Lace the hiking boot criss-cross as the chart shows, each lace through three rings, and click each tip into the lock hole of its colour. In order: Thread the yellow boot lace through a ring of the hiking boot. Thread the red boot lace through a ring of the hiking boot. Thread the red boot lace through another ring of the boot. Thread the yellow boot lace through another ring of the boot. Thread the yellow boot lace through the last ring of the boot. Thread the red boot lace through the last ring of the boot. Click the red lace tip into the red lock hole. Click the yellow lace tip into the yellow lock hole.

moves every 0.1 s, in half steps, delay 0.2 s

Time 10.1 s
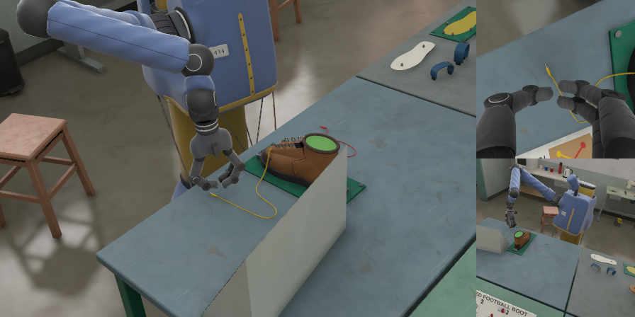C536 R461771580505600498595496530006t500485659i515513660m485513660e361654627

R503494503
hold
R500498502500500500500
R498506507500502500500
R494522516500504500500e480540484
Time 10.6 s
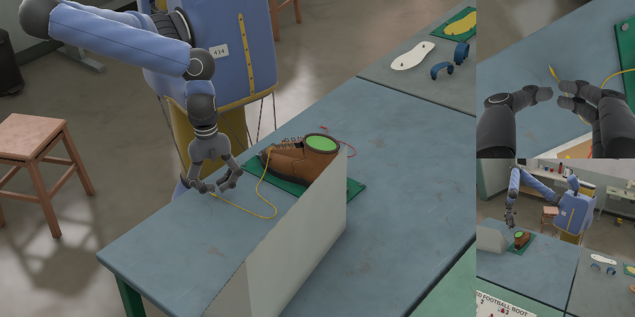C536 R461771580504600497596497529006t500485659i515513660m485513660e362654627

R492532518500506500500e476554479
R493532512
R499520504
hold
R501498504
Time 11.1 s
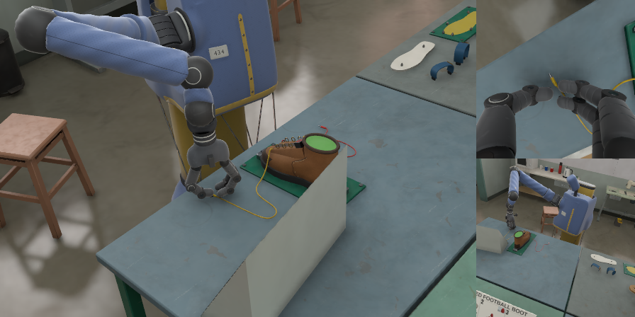C536 R459778583504600497597497526006t500485659i515513660m485513660e359662624

hold
hold
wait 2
R503496503
hold
hold
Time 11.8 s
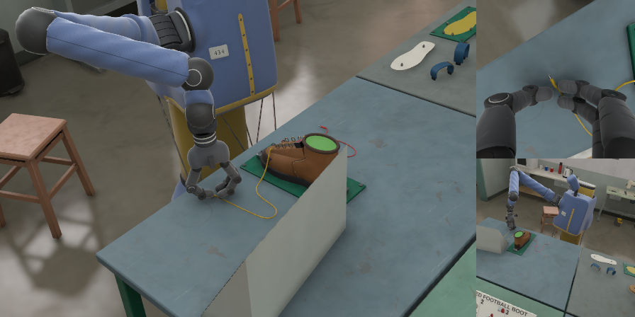C536 R459778583504600497597497526006t500485659i515513660m485513660e359662624

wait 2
R500500502
R500504502
R500506502498502500500
R500506502
R501504504e492518492
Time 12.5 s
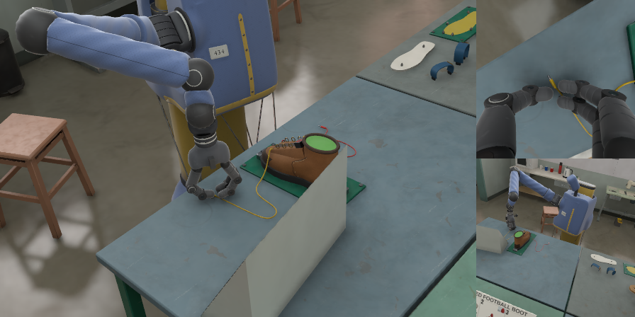C536 R460779583504600497597497526006t500485659i515513660m485513660e359663623

R499504504e489528488
R499506502e489530488
R500504502e492524492
R500496502m500500501e500498500
Re502494501
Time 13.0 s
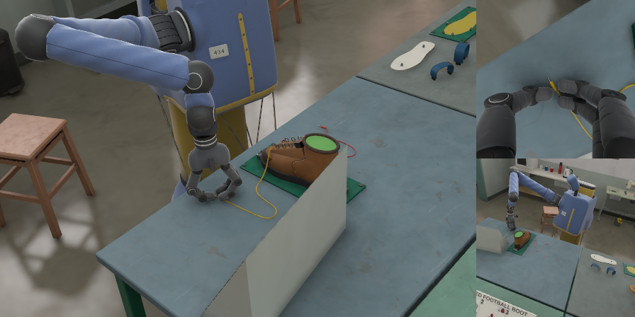C536 R459781583504600496597497525006t500485658i515513660m485514659e357667621

R500498502m500500501
hold
hold
hold
hold
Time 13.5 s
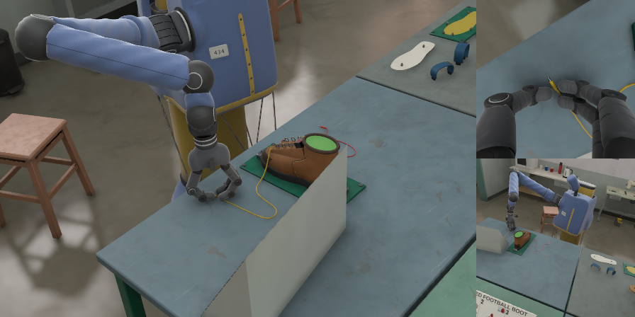C536 R459780583504600496597497525006t500485659i515513660m485514660e358666622

R500498500
hold
hold
hold
Rt500505500i500496501m500495500
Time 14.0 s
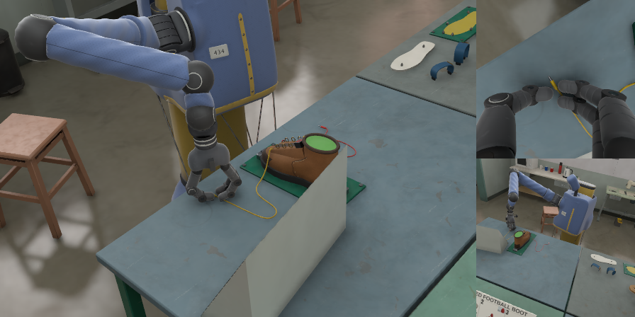C536 R459780583504600496597497525006t500485659i515513660m485514660e358666622

hold
Rt500505500i500495500m500495500
Rt500504500i500494500m500494500
Rt500504500i500495500
R499500502t500504500i500495500m500499499
Rt500502498i500498498m500497498
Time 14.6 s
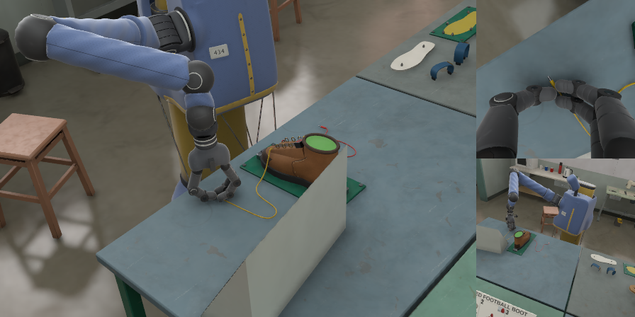C536 R459780583504600496597497525000t500491659i515507661m485509661e358666622

Rt500503497i500496497m500495497
hold
R500498502m500497499
hold
hold
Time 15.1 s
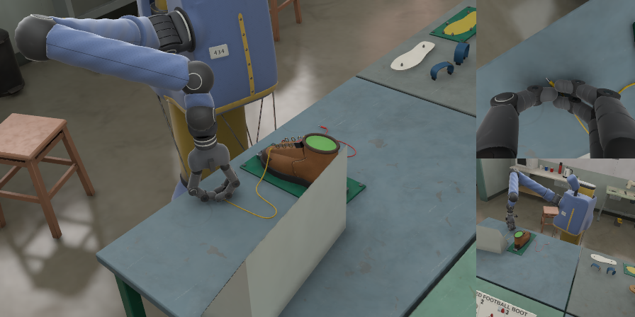C536 R459780583504600496597497525000t500492659i515507660m485505659e358666622

R501492504
R501486504
R501480504
R500474502
R502464501
R503458503
R501470504
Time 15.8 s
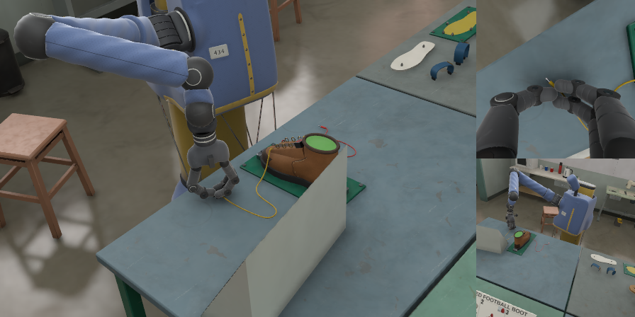C536 R459776583504600496597497525000t500492659i515507660m485505659e357664623

hold
hold
hold
hold
hold
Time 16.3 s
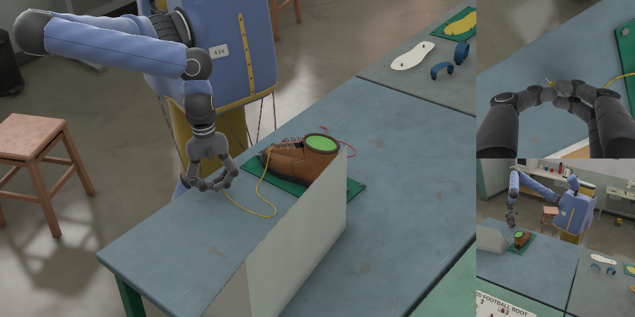C536 R459772583504600496597497525000t500492659i515507660m485505659e357663624

hold
R503496503
hold
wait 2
R514482505497468505500e521478503
R527466508493436512500e545456505
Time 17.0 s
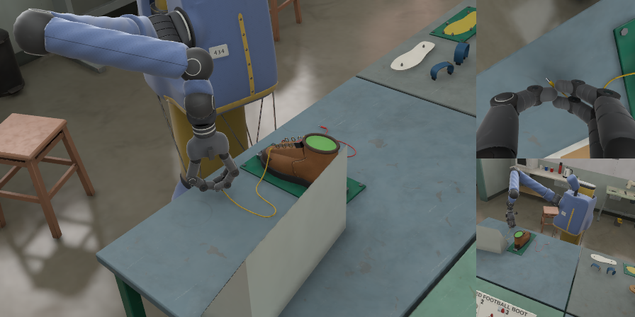C536 R459772583504600496597497525000t500492659i515507660m485505659e357663624

R533458510491426515500e553452506
R531462511491426515500e549456507
R529462509491426515500e544458510
R530462511493424514500e540460513
R530460511493424514500e536462514
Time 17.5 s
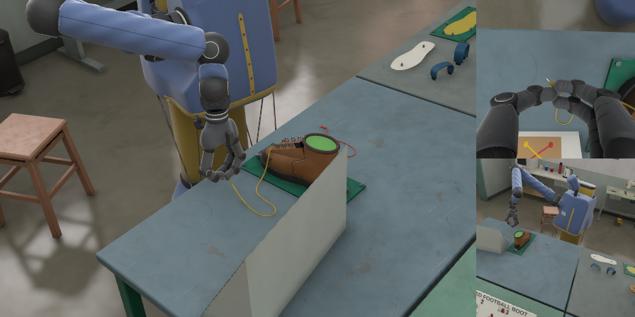C536 R466763585497599490566509575000t500492659i515507660m485505659e368652626

R530460511491426515500e532464515
R530462511491426515500e529466516
R531462511491426515500e523468519
R532464513493426514500e517472518
R531468517494426516500e514476517
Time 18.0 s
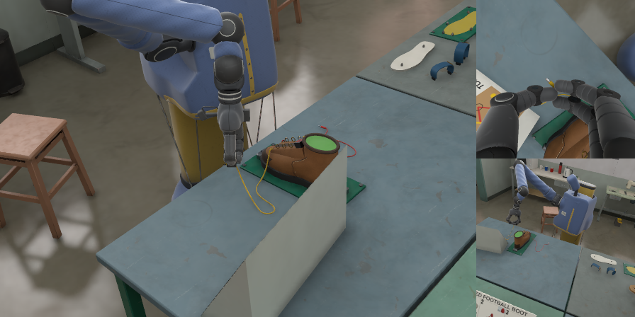C536 R475752587495598478492521597000t500492659i515507660m485505659e378639632

R527474516495426520500e525474517
R524482515496428526500e536472514
R522486515496430528500e547470515
R523488517497430530500
R521488518497430532500
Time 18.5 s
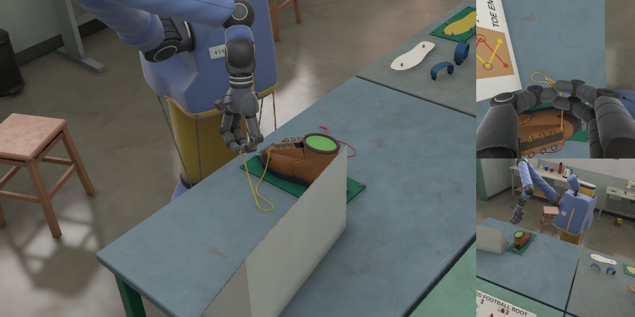C536 R481747590494596471433517572000t500492659i515507660m485505659e385632636

R519492518497432532500
R521492519497432532500e546472522
R521492519497430532500e543472524
R522492521497430532500e534476522
R520494522497430532500
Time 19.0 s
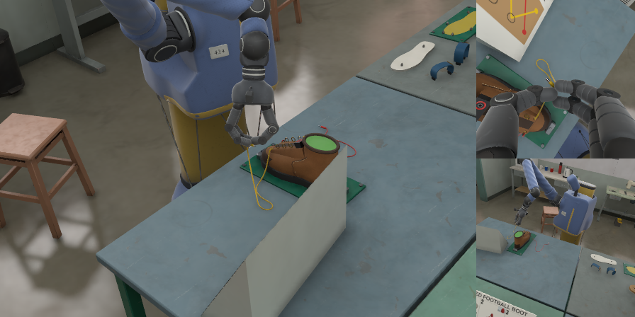C536 R487745594488591461401490507000t500492659i515507660m485505659e400621644

R519496520497430532500
R520496522497430532500e512500497
R529498534498432533500e522508488
R540502546498434535500
R549506558497436540500
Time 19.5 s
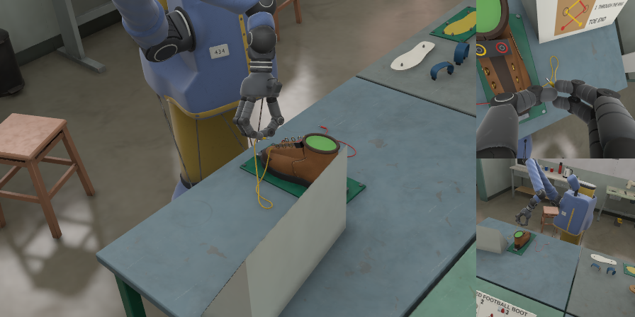C536 R493744600490587452424462447000t500492659i515507660m485505659e407618647

R551510564498438542500
R541514556499444537500
R522518540499456531500
R499520515500474516500e523500503
R482520494
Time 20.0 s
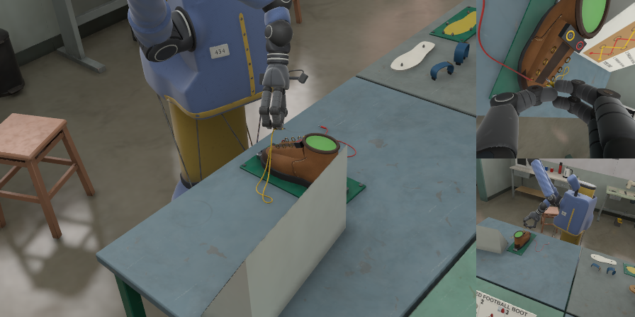C536 R504748614489582444479443421000t500492659i515507660m485505659e426614653

R482510492
R493502498
hold
hold
hold
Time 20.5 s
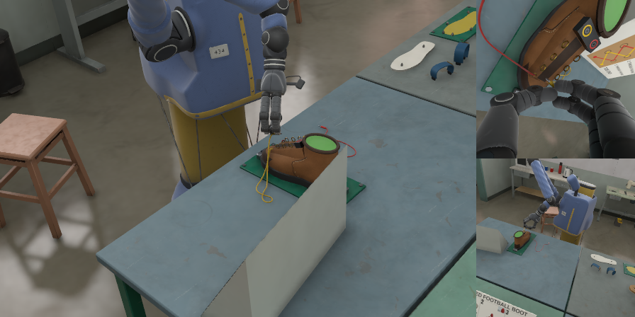C536 R501751613490582444483443420000t500492659i515507660m485505659e425615652

R505508497502500500500
R512518491504500499500
R512518491
R509512496
R505504503
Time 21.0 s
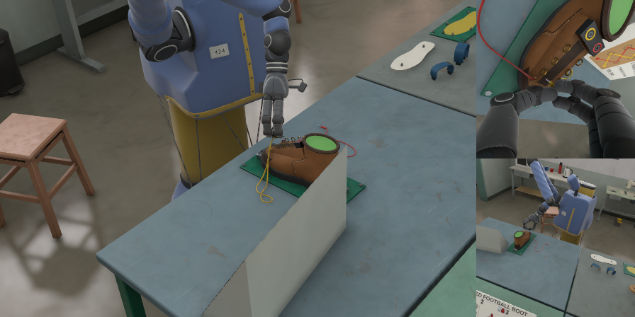C536 R503754611490583445483444419000t500492659i515507660m485505659e427617649

hold
hold
R500498502
hold
hold
R503498503
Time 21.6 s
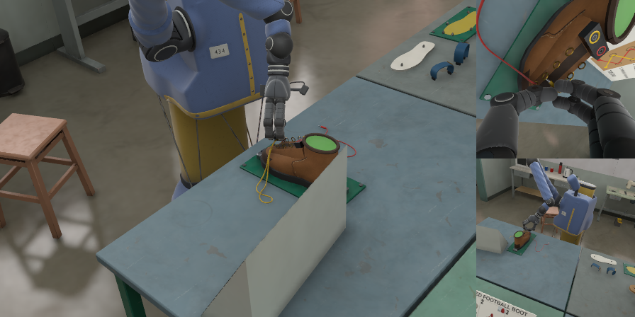C536 R504755611490583445483444419000t500492659i515507660m485505659e428618649

R505498505500502498500
R508500506
R508500506500502498500
R508500506500502498500
R508502506500502498500
R510502506500502498500
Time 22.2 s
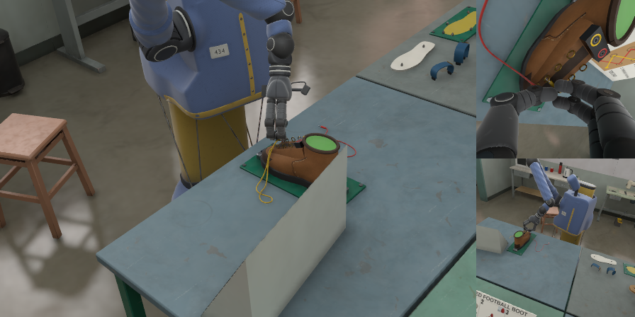C536 R505756612490583445481444419000t500492659i515507660m485505659e429618649

R510502506500502498500
R505500505500502498500
R500498502500500500500
hold
hold
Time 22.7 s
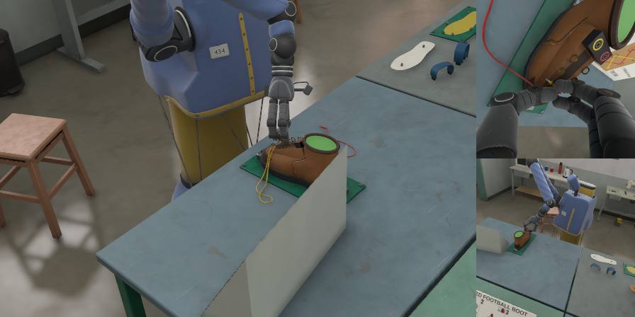C536 R506756612491583445479445420000t500492658i515507660m485505659e430619648

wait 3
Ri500496499m500499500
Rt500501500i500498500
R500496502t500499500i500501500m500501500
Rt500498500i500502500m500502500
Rt500497500i500504500m500503500
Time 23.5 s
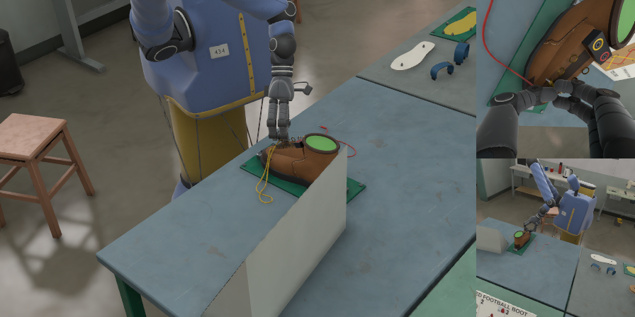C536 R506756612491583445479445419000t500491659i515507661m485506660e430619648

Rt500496500i500505500m500504500
Rt500494500i500505500m500506500
Rt500494500
Rt500495500
Rt500498500m500502501
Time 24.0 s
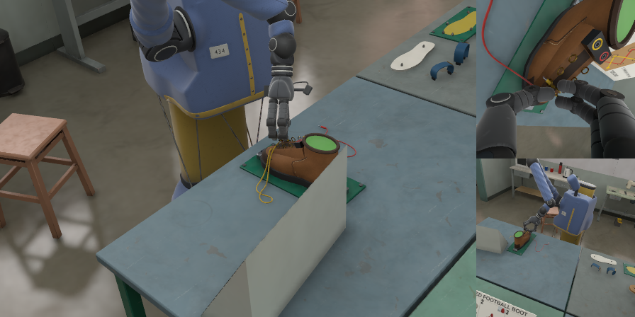C536 R506756612491583445479445419005t500485659i515513660m485512659e430619648

Rt500501500
hold
hold
hold
R499492506
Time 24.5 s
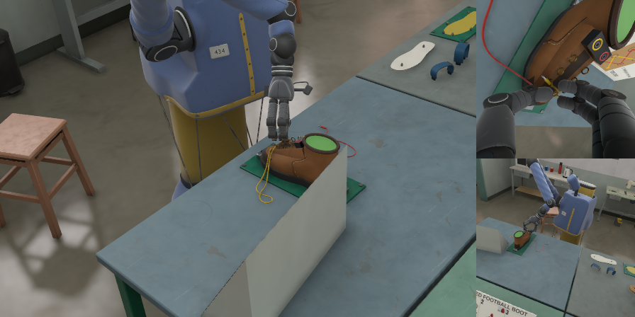C536 R506756612490583445479445419007t500484659i515514661m485513660e430619648

R498488507
R494480510
R493476512500502498500
R498476515495518487500
R506482515492536475500
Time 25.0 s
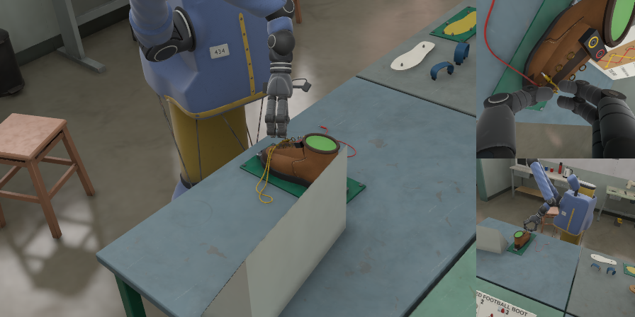C536 R505753614491583445478445420007t500484659i515514661m485513660e428617650

R514492515488550466500e521500503
R515498513487556462500e532502504
R516500515486558460500e536504504
R516500515486558460500e537506501
R518500514484556461500e541502508
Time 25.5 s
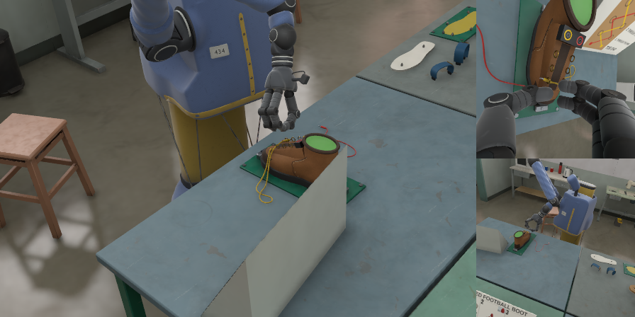C536 R508751617491581441435450442007t500484659i515514661m485513660e431616652

R517500512484556459500e548484536
R518502514485556456500e544482538
R516500515485554456500e538496520
R515504513485554456500
R517504512485554456500e541508508
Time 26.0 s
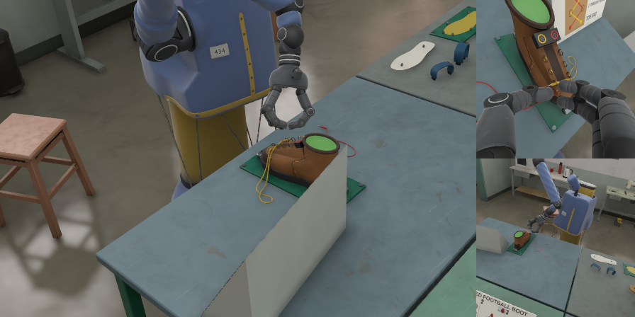C536 R512752620489576436401483498007t500484659i515514661m485513660e444614659

R517502512483554455500e549490539
R518500514483554455500e550488543
R518502516482552453500e542502521
R517506512484550452500e536512504
R517506510484550452500e539510507
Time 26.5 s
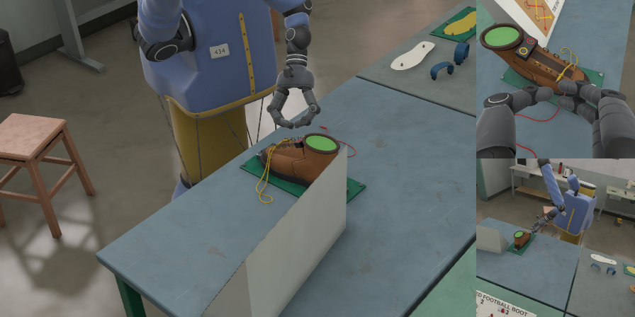C536 R516753623486572432412523542007t500484659i515514661m485513660e454612666

R517504510485548456500e547494540
R511502510489530474500e535490543
R504496507496510491500e513496518
hold
hold
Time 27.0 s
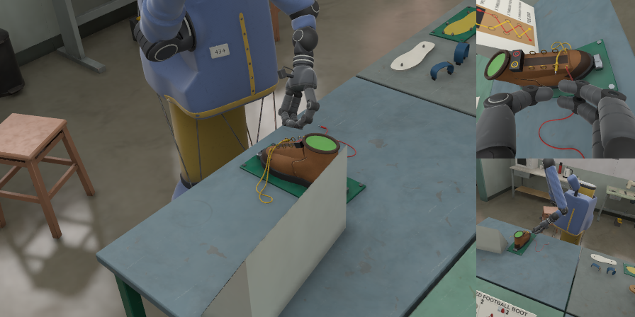C536 R520754625485569429447555564007t500484659i515514661m485513660e465612674

hold
R503498503
R503498503
R503500503
hold
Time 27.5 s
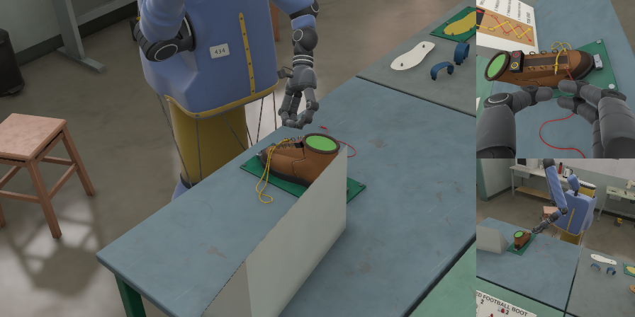C536 R520754625485569429447555565007t500484659i515514661m485513660e465612674

hold
hold
R467484475
R433472446498498499500e419486471
R424470441e408484469
R437476452e423490474
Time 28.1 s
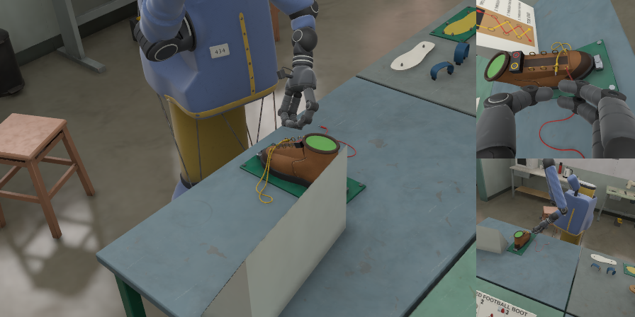C536 R516753620485569429447555564007t500484659i515514661m485513660e456610671

R458484465498498500500e447496478
R475494473e469502481
R489508482
R499518488
R507520494
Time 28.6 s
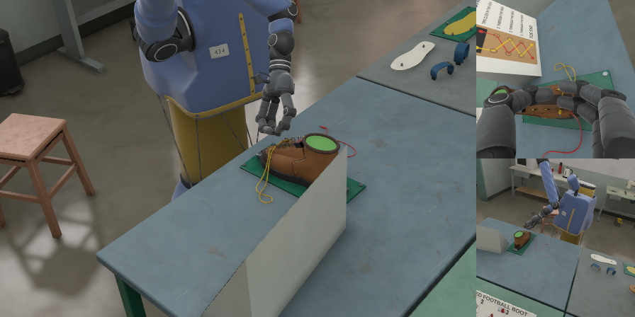C536 R503749609487568428446556563007t500484659i515514661m485513660e444610665

R508514498
R507506502
R507498504
R508496506
R508496506
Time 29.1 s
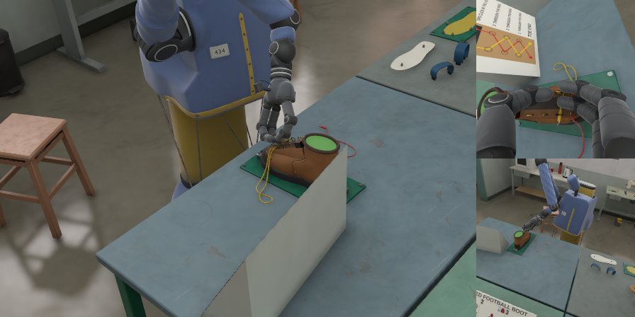C536 R504754607487568428446556563007t500484659i515514661m485513660e447612663

R510498506
R510498506
hold
hold
R499494502
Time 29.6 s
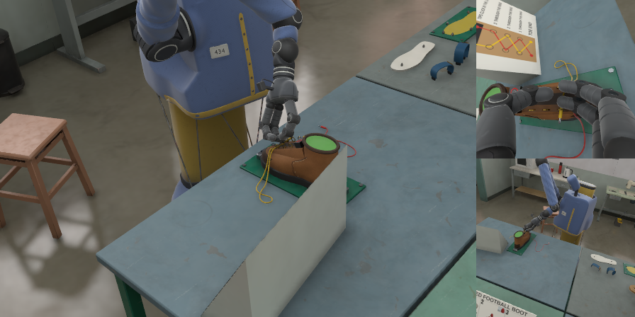C536 R506754608487568428446556563007t500484659i515514661m485513660e449612664

R497490505
R497490505
R497490505
R494482508
R492476510500502498500e481486513
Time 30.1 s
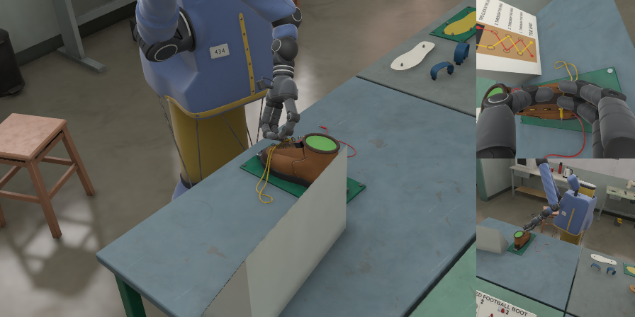C536 R505752609487568428446556563007t500484659i515514661m485513660e447611664

R502478518494510485500
R517486527488518470500
R531496534484526459500
R538504538481530449500
R543508539480530443500e568508525
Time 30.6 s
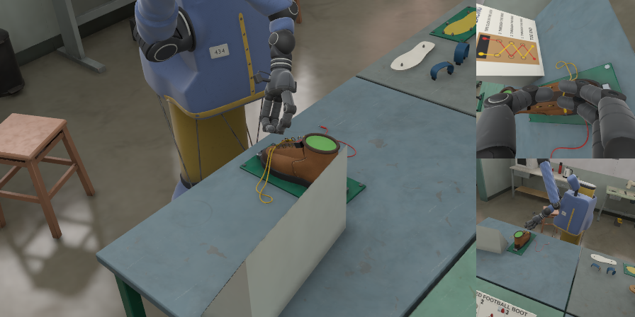C536 R507748613491566425462567564007t500484659i515514661m485513660e448609669

R542508537479530441500e576510531
R544510537481528441500e579516530
R542512535482524445500
R526508522489514466500
R508502508497504486500
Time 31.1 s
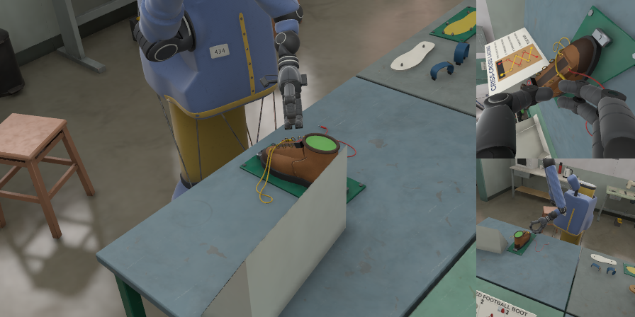C536 R518750622501554416521582553007t500484659i515514661m485513660e468612678

hold
hold
hold
hold
R487510491503500505500
